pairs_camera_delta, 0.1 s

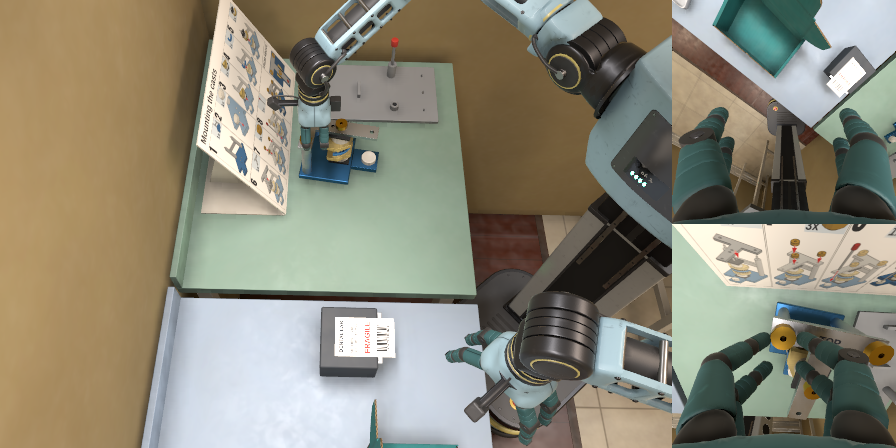R -45 -186 1226, -2 47 88, -5 -88 47, 25, tips 18 -21 131, 19 21 131, -19 21 131, -19 -21 131. L 212 212 746, -2 47 88, -63 -69 36, 112, tips 19 66 131, 19 -66 131, -19 -66 131, -19 66 131. Camera 1139, 2 -47 -88

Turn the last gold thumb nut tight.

R: position x=+0 y=+2 z=-2 rotation rx=-0.1 ry=+3.6 rz=+6.6 grip=-7 thumb thumb_x=+0 thumb_y=+5 thumb_z=+0 index index_x=+0 index_y=-4 index_z=+0 middle middle_x=+0 middle_y=-4 middle_z=+0 ring ring_x=+0 ring_y=+4 ring_z=+0
